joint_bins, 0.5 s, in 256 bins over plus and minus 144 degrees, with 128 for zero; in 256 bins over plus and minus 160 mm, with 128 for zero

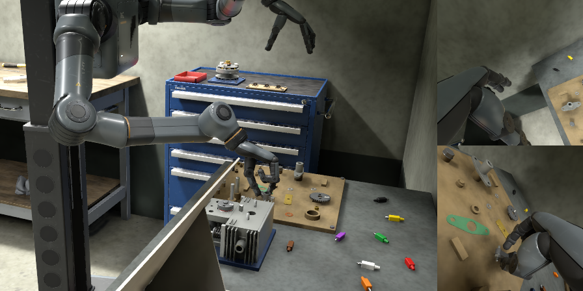R joints 5 47 -33 109 1 -57 39, 558 -289 31, 16 -27 -95, 98 14 12, 5, tips 17 31 123, 25 62 124, 6 44 75, -13 40 66. L joints 80 39 -57 104 55 -95 74, 606 -12 363, 0 0 -100, -100 0 0, 96, tips 17 13 122, 29 -106 123, 6 -107 125, -18 -107 121. Torso joints 746. Base. Camera 523 -1417 522, -7 95 -32, 99 9 4

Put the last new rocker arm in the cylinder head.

128 128 128 127 128 129 128 7 128 130 128 128 126 128 128 128 128 128 128 128 128 128 128 128 128 128 128 255 128 128 128 128 128 128 128 128 128 128 128 128 128 128 128 128
